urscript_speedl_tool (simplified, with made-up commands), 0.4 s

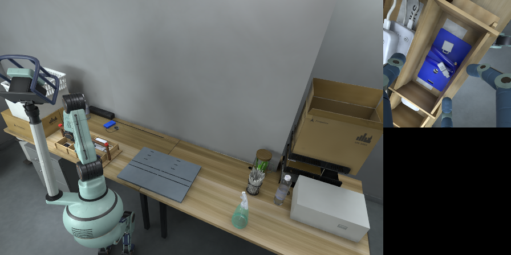R -708 1240 1304, 12 97 22, -44 25 -86, 91, tips 0 -77 147, 37 21 147, -37 21 147. Base. Camera 1329, 2 60 80, 100 -4 0

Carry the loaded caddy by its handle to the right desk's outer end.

speedl(in_tool([0.000, 0.018, -0.043, 0.02, 0.01, -0.02]), a=5)
rq_move(93)
set_thumb([0.000, 0.000, 0.000])
set_index([0.000, 0.000, 0.000])
set_middle([0.000, 0.000, 0.000])
set_base([0.000, 0.000, 0.000])
